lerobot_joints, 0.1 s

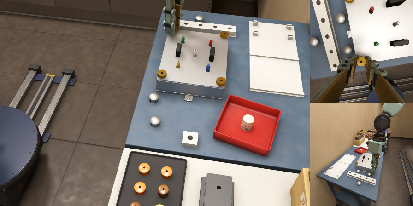R joints -13 51 99 0 30 -149, 816 176 77, 0 0 -100, -31 -95 0, 25. Torso joints 227. Camera 916 -806 782, -10 66 -74, 99 17 1
{"j1.pos": -12.5, "j2.pos": 51.2, "j3.pos": 99.2, "j4.pos": 0.4, "j5.pos": 29.5, "j6.pos": -149.5, "grip.pos": 14, "t1.pos": 227.0}

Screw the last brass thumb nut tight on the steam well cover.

{"j1.pos": -12.5, "j2.pos": 51.2, "j3.pos": 99.3, "j4.pos": 0.4, "j5.pos": 29.4, "j6.pos": -132.5, "grip.pos": 8, "t1.pos": 227.0}
